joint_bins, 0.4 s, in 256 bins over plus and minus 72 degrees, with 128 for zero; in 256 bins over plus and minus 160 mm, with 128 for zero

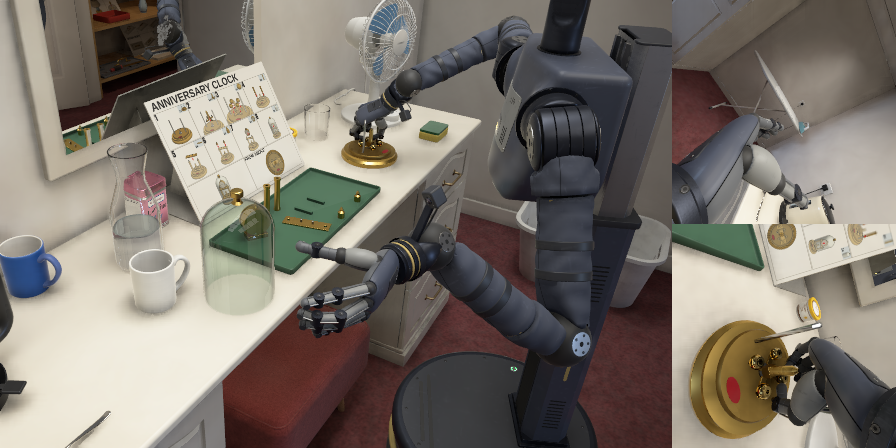R joints 93 99 -120 119 37 -42 31, 403 -504 39, 0 -36 -93, 99 14 -6, 8, tips 17 30 107, 18 62 108, 7 44 67, -10 41 60, -22 41 54. L joints -10 24 33 130 -20 -53 138, 447 562 290, 97 20 12, 19 -98 10, 96, tips 15 12 123, 21 -106 124, 4 -106 125, -13 -107 122, -28 -104 102. Torso joints 637. Camera 373 1229 762, 5 -86 -51, -99 -9 5

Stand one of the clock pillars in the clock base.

129 129 134 131 134 122 123 23 128 128 128 128 128 128 128 128 129 128 128 129 128 128 129 128 128 128 128 128 128 128 255 128 128 128 128 128 128 128 128 128 128 128 128 128 128 128 128
